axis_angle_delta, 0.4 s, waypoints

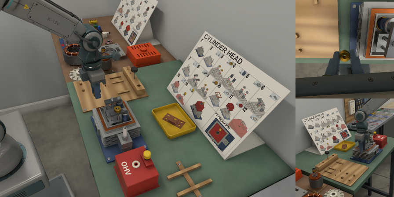R 428 16 906, 1 0 -100, -10 -100 0, 22. Base. Camera 188 -606 1454, 46 59 -66, 81 -58 5

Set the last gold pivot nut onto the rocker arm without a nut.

position: 1.5 -5.7 5.8; rotation: -0.01 0.02 1.00 18.1; gripper: 0.9
base: 0.0 0.0 0.0
